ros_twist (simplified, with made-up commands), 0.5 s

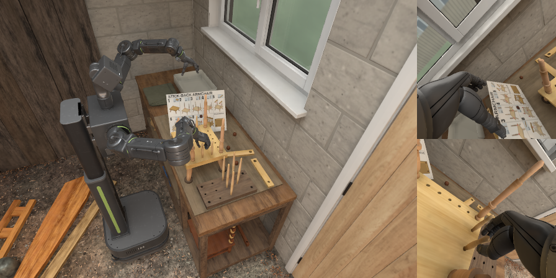R 482 -174 268, 0 0 -100, 99 -17 -1, 19, tips 13 24 104, 18 55 105, 3 55 105, -11 56 102, -23 57 92. L 562 236 495, 0 0 -100, -100 0 0, 81, tips 13 10 103, 18 -89 104, 3 -90 105, -11 -90 102, -24 -88 86. Base. Camera 113 -1102 1243, 29 67 -68, 92 -38 2

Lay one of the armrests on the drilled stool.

right_twist: {linear: {x: 0.001, y: 0.001, z: 0.102}, angular: {x: 0.00, y: 0.00, z: 0.00}}
right_gripper: {position: 0.022}
right_thumb: {thumb_x: 0.000, thumb_y: 0.000, thumb_z: 0.000}
right_index: {index_x: 0.000, index_y: 0.000, index_z: 0.000}
right_middle: {middle_x: 0.000, middle_y: 0.000, middle_z: 0.000}
right_ring: {ring_x: 0.000, ring_y: 0.000, ring_z: 0.000}
right_little: {little_x: 0.000, little_y: 0.000, little_z: 0.000}
left_twist: {linear: {x: 0.000, y: 0.000, z: 0.000}, angular: {x: 0.00, y: 0.00, z: 0.00}}
left_gripper: {position: 0.081}
left_thumb: {thumb_x: 0.000, thumb_y: 0.000, thumb_z: 0.000}
left_index: {index_x: 0.000, index_y: 0.000, index_z: 0.000}
left_middle: {middle_x: 0.000, middle_y: 0.000, middle_z: 0.000}
left_ring: {ring_x: 0.000, ring_y: 0.000, ring_z: 0.000}
left_little: {little_x: 0.000, little_y: 0.000, little_z: 0.000}
cmd_vel: {linear: {x: 0.000, y: 0.000}, angular: {z: 0.000}}
